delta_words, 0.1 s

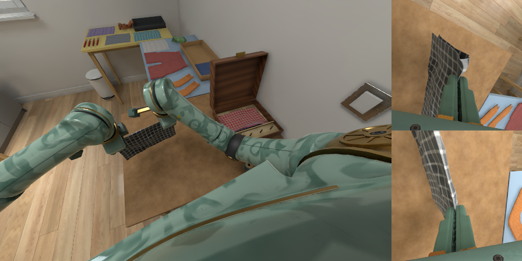R -133 413 337, -23 91 36, -49 -42 76, 2. L -274 412 246, -22 90 36, -48 -43 76, 2. Base. Camera 619, 0 82 57, 100 0 0

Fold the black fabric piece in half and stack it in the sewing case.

R right 0 tipaway 0 close 2 L down 1 tipaway 0 close 2 B500500500
